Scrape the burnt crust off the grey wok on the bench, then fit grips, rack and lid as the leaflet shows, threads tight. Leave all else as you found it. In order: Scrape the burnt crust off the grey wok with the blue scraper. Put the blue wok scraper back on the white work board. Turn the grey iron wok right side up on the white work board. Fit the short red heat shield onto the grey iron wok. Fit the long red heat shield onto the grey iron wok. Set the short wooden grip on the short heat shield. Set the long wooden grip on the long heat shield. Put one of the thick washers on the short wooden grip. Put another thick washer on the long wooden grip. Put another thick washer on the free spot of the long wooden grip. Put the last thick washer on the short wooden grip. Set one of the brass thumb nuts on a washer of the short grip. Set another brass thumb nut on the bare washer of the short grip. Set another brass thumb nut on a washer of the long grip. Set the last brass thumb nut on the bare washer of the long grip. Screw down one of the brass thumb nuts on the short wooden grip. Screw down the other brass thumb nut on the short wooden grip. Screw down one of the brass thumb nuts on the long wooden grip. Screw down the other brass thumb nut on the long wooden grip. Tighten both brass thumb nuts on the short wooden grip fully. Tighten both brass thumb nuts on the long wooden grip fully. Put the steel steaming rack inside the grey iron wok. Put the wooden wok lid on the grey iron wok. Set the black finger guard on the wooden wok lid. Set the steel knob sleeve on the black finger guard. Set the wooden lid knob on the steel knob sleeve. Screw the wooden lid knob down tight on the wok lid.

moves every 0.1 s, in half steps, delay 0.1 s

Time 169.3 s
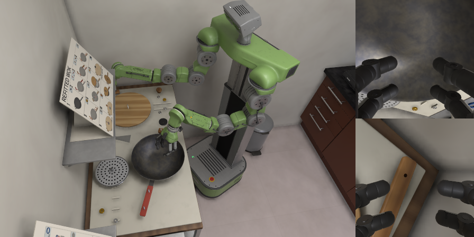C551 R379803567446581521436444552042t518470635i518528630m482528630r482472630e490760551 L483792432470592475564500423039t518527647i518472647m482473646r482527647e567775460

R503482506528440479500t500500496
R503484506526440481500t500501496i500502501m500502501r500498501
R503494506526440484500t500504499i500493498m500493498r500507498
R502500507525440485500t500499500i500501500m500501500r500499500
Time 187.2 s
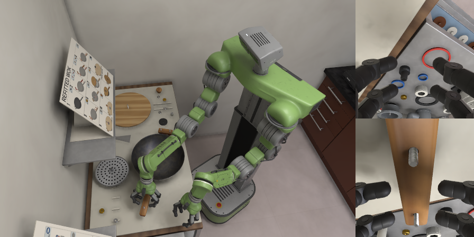C551 R460812366491592462598500478046t518469631i518531630m482530630r482470630e515762449 L506793342470592475564500423039t518527647i518472647m482473646r482527647e579775394

R501460501
R501454501
R501460501
R501474501
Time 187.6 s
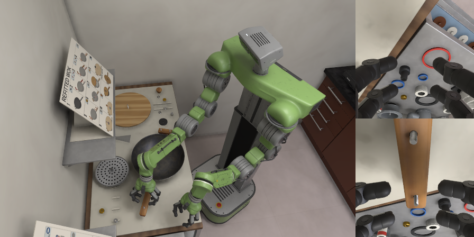C551 R460803366491592462598500478046t518469631i518531631m482531630r482470630e514758449 L506793342470592475564500423039t518527647i518472647m482473646r482527647e579775394

R503488503
hold
hold
hold
R500498511t500505500i500495500m500495500r500505500
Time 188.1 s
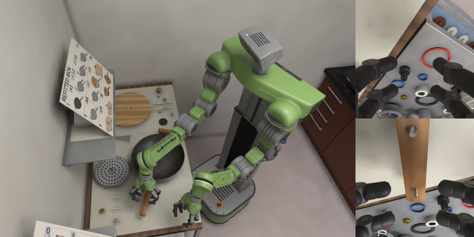C551 R460802366491592462598500478046t518469631i518531631m482531630r482470630e514757448 L506793342470592475564500423039t518527647i518472647m482473646r482527647e579775394

R498496526504502501500
R494496547509502503500t500501500i500499500m500499500r500501500
R494494565514500502500t500503499i500496498m500496499r500504499
R491494588520502502500t500501500i500498500m500499500r500501500
